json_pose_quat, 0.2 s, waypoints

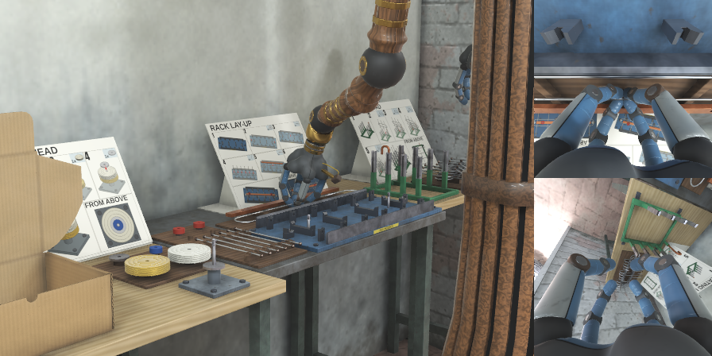R 502 -377 1128, 31 -10 -95, 93 -19 32, 44, tips 0 -32 179, 31 0 178, 0 31 178, -31 0 178. L 659 176 829, 35 12 -93, -84 47 -26, 7, tips 0 13 177, 13 1 177, -1 -14 177, -14 -1 178. Base. Camera -1326 1398 1353, 85 -48 -19, -49 -87 0
{"right": {"position": [0.502, -0.377, 1.128], "rotation": [0.138, 0.767, 0.621, 0.089], "gripper": 0.044, "thumb": [0.000, -0.032, 0.179], "index": [0.031, 0.000, 0.178], "middle": [0.000, 0.031, 0.178], "ring": [-0.031, 0.000, 0.178]}, "left": {"position": [0.659, 0.176, 0.829], "rotation": [0.185, -0.515, 0.836, -0.043], "gripper": 0.007, "thumb": [0.000, 0.013, 0.177], "index": [0.013, 0.001, 0.177], "middle": [-0.001, -0.014, 0.177], "ring": [-0.014, -0.001, 0.178]}, "base": [0.000, 0.000, 0.000]}

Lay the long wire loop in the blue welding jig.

{"right": {"thumb": [0.000, -0.033, 0.178], "index": [0.032, 0.000, 0.179], "middle": [0.000, 0.032, 0.179], "ring": [-0.031, 0.000, 0.179]}, "left": {"position": [0.661, 0.176, 0.829], "gripper": 0.000, "thumb": [0.000, 0.008, 0.174], "index": [0.006, 0.000, 0.173], "middle": [0.000, -0.006, 0.173], "ring": [-0.006, 0.001, 0.173]}}
